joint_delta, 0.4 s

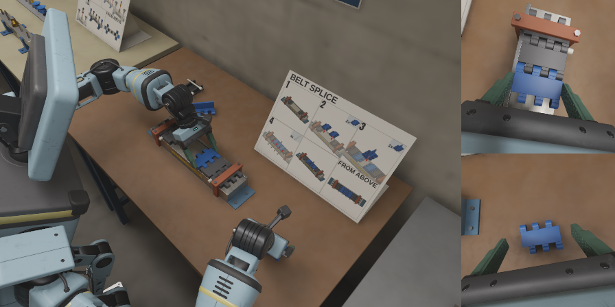R joints 97 66 -55 102 -101 73 8, 593 -362 940, 48 23 -85, 42 -91 0, 110. L joints 120 22 -82 90 -87 69 -7, 561 -20 949, 13 -48 -87, -97 -26 0, 82. Torso joints 355. Base. Camera 292 -673 1789, 32 56 -76, 87 -49 0

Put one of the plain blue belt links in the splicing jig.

L498500500500500499499486 B500500500
